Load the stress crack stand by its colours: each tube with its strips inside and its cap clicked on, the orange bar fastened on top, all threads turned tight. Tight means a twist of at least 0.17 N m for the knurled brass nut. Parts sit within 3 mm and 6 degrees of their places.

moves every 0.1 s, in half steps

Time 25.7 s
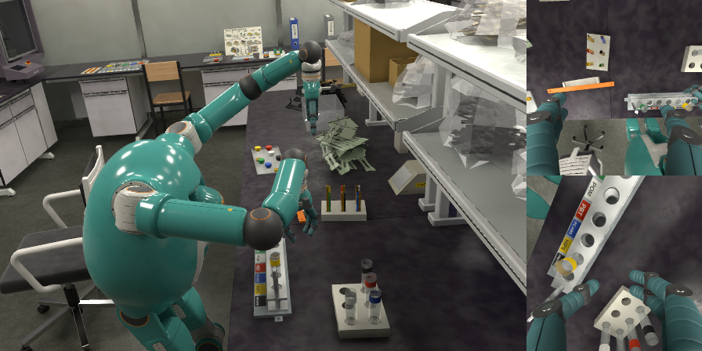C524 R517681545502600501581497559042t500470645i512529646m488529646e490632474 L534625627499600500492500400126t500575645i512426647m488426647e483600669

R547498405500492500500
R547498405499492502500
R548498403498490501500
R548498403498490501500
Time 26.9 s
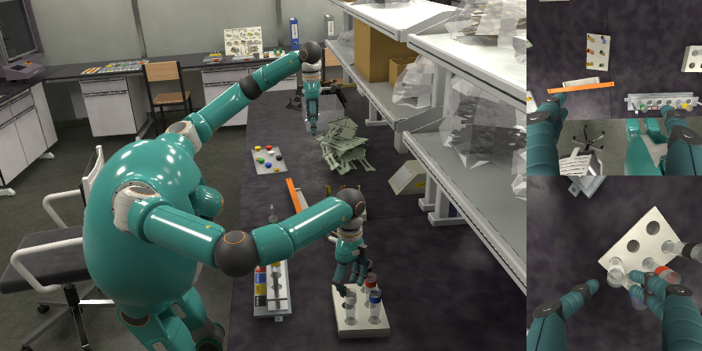C524 R543687492500600501568499573042t500470645i512529646m488529646e478632453 L534625627499600500492500400126t500575645i512426647m488426647e483600669

hold
hold
R501522502t500503500i500496500m500497500
R501540504t500511500i500489500m500489500
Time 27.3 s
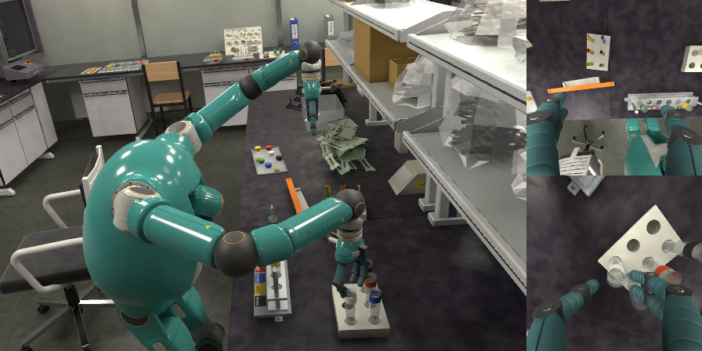C524 R543689492501600500568499573041t500471645i512528646m488529646e478633453 L534625627499600500492500400126t500575645i512426647m488426647e483599669

R501534502t500511500i500489500
R500516500t500507500i500494500m500493500
R500506500t500508497i500493498m500494498
Rt500520491i500485494m500486494
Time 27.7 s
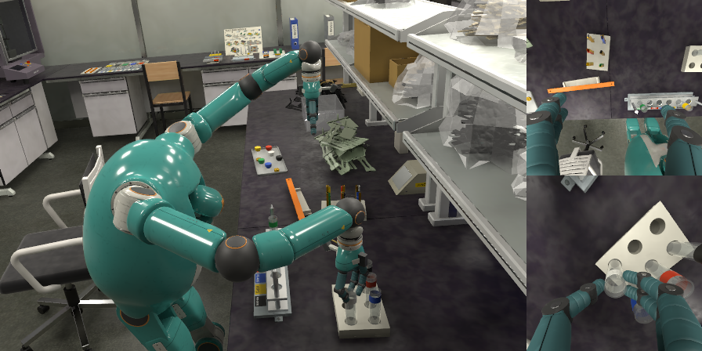C524 R543693492501600500568499573022t500480645i512519646m488520646e478636453 L534625627499600500492500400126t500575645i512426647m488426647e483599669

Rt500530483i500476489m500477490
R500498500t500531483i500475489m500476490
R500476500i500475489m500476490
R497450503
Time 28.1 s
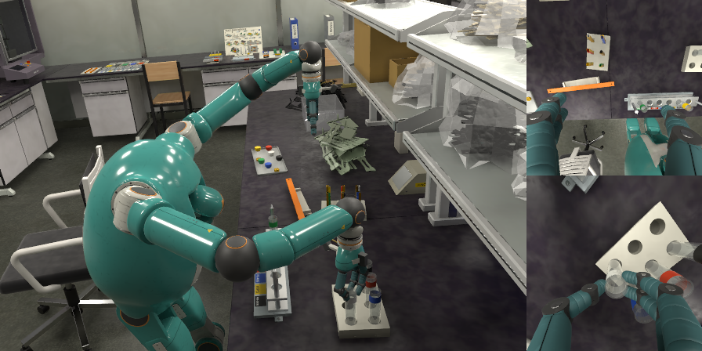C524 R543692492501600500568499573018t500483643i512518645m488518645e478635453 L534625627499600500492500400126t500575645i512426647m488426647e483600669

R484436527500502500500
R470438554502506501500
R458452577500510500500
R450470590500510500500
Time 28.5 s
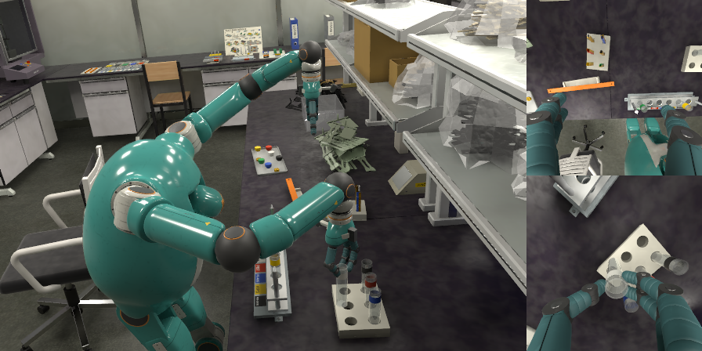C524 R537679503501600501571499570018t500483643i512518645m488518645e479630455 L534625627499600500492500400126t500575645i512426647m488426647e483599669

R447482593501510498500e517490521
R446488595502512499500e520490526
R445492595502512501500
R446494595502510501500
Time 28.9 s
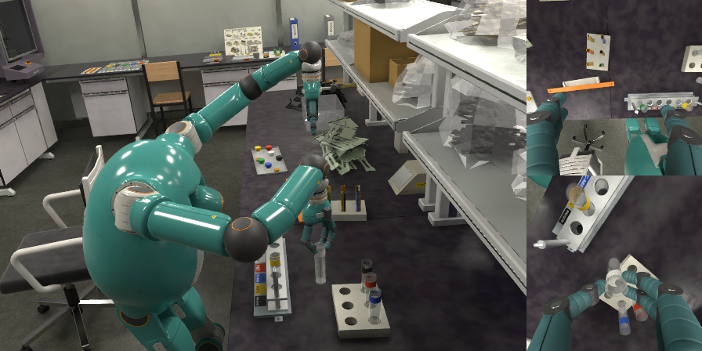C524 R525676524502600501577498564018t500483643i512518645m488518645e484628461 L534625627499600500492500400126t500575645i512426647m488426647e483600669

R446496595500510500500
R446496595500512500500
R446498597502512499500
R446500595502512499500
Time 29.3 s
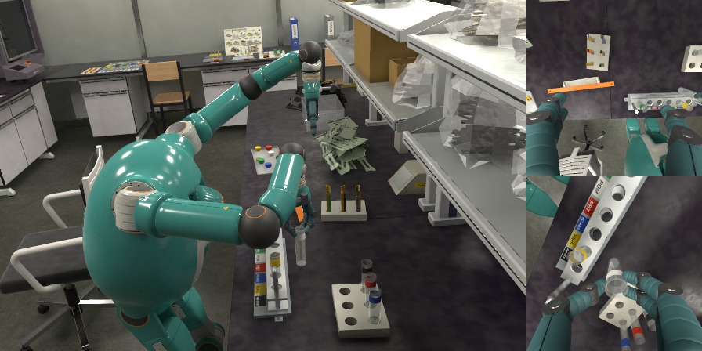C524 R513675545503600501582497557018t500483643i512518645m488518645e490629473 L534625627499600500492500400126t500575645i512426647m488426647e483600669

R446500595502512499500
R446500595500510500500
R446504595500510500500
R450508590502512499500e512494582
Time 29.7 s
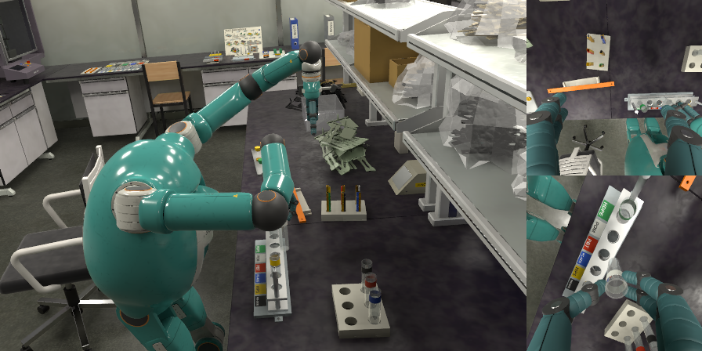C524 R501676567503600500586497550018t500483643i512518645m488518645e495629492 L534625627499600500492500400126t500575645i512426647m488426647e483600669

R460512570502510499500
R472514548502506501500
R485510525
hold
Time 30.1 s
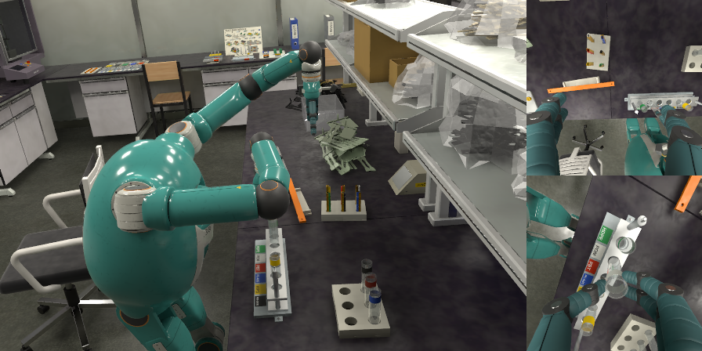C524 R494678578504600501589496546018t500483643i512518645m488518645e496629503 L534625627499600500492500400126t500575645i512426647m488426647e483600669

hold
hold
R502504499
R503510497
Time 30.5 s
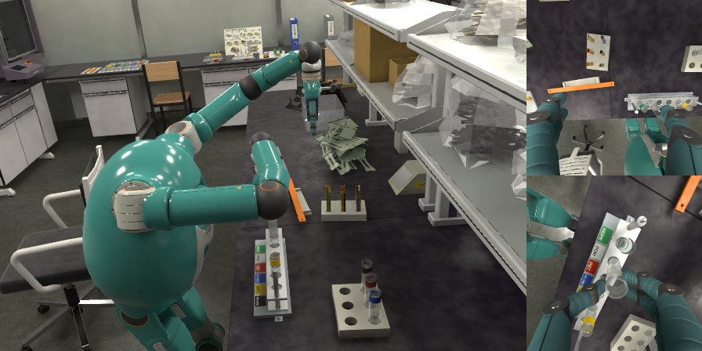C524 R494678578504600501589496546018t500483643i512518645m488518645e496629503 L534625627499600500492500400126t500575645i512426647m488426647e483600669

R501516496
R501522498
R500534500
R500542500
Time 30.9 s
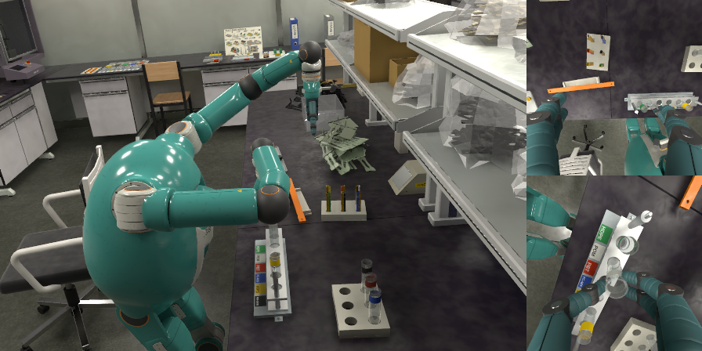C524 R494684577504600501589496546018t500483643i512518645m488518645e496632502 L534625627499600500492500400126t500575645i512426647m488426647e483600669

R500540500t500529485i500474489m500475489
R500536500
R499526502
R500516500
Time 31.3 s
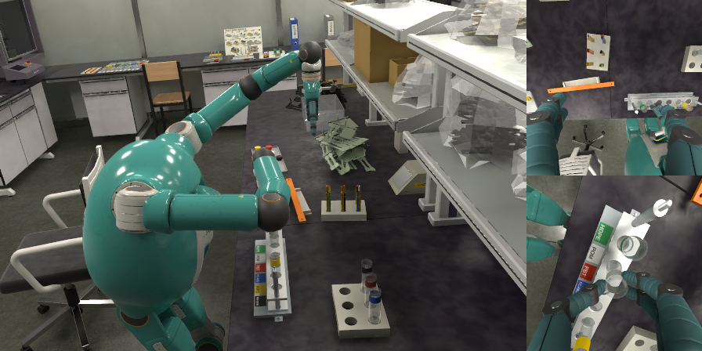C524 R494692578504600501589496546018t500483644i512518646m488518645e496637502 L534625627499600500492500400126t500575645i512426647m488426647e483600669

R500508500
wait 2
Rt500515494i500486495m500487495
Rt500499500i500499500m500499500
Rt500499500i500501500m500501500
Rt500498500i500503500m500503500
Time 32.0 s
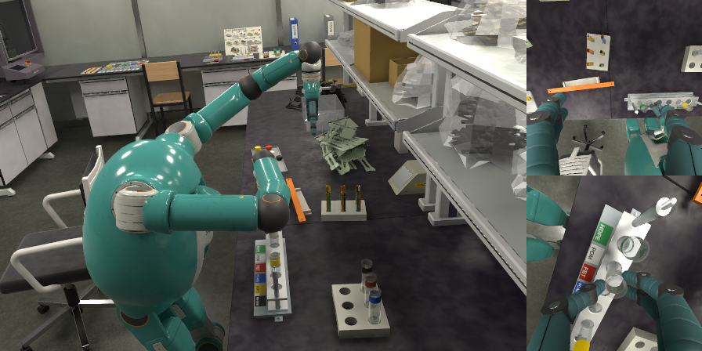C524 R495692578504600501589496546022t500480644i512519646m488519646e496637502 L534625627499600500492500400126t500575645i512426647m488426647e483600669

Rt500498500i500504500m500504500
Rt500492500i500508500m500507500
Rt500491501i500508501m500508501
Rm500506501
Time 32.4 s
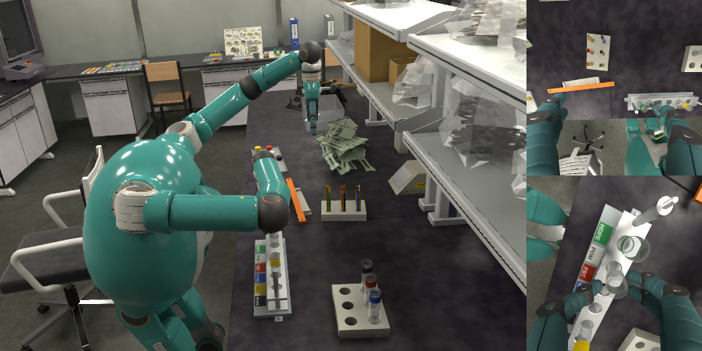C524 R495693577504600501589496546035t500474644i512526646m488526646e496638502 L534625627499600500492500400126t500575645i512426647m488426647e483600669

hold
Ri500501500
hold
hold
R500488500
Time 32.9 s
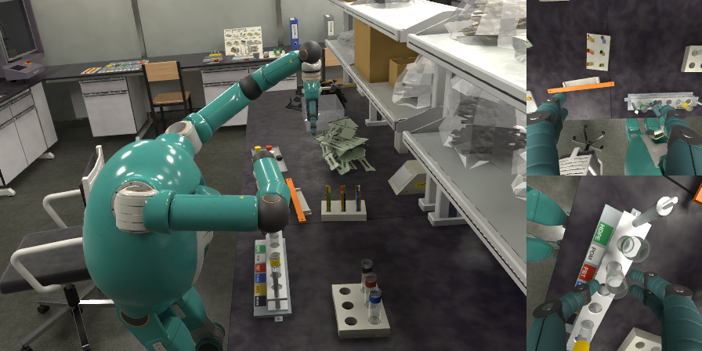C524 R494692578504600501589496546041t500471645i512529647m488529647e496638502 L534625627499600500492500400126t500575645i512426647m488426647e483600669

R500466500
R515458483
R542468454
R561480432
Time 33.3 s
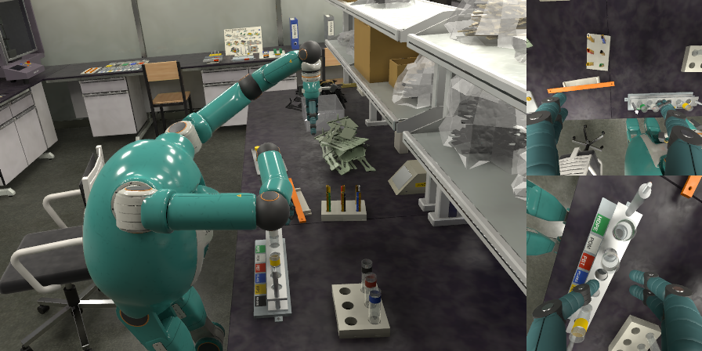C524 R500685571504600502589496546041t500471645i512529647m488529647e496633497 L534625627499600500492500400126t500575645i512426647m488426647e483600669

R569490424
R569494424
R569498424
R569498424
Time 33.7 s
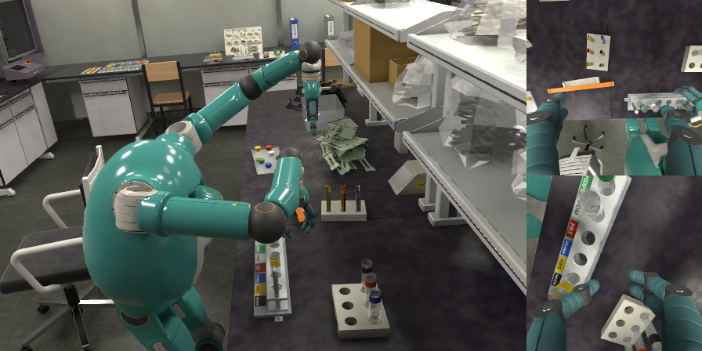C524 R516683554504600502589496546041t500471645i512529647m488529647e493633483 L534625627499600500492500400126t500575645i512426647m488426647e483600669

R569500424
R569500424
R569500424
R569502426498502499500e489490474
